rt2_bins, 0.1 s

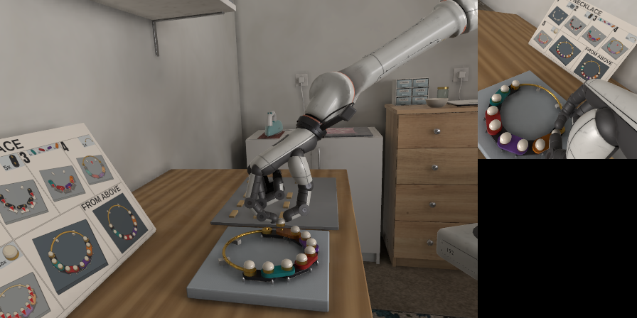R 628 -6 54, 3 20 -98, 99 -12 1, 2, tips 25 50 155, 26 81 157, 9 64 89, -15 61 80, -31 59 72. Base. Camera 812 626 334, -17 -96 -22, -98 18 -6

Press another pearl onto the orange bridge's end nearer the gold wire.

0 128 128 126 128 128 128 255 128 128 128 128 128 128 128 128 128 128 128 128 128 128 128 128 128 128
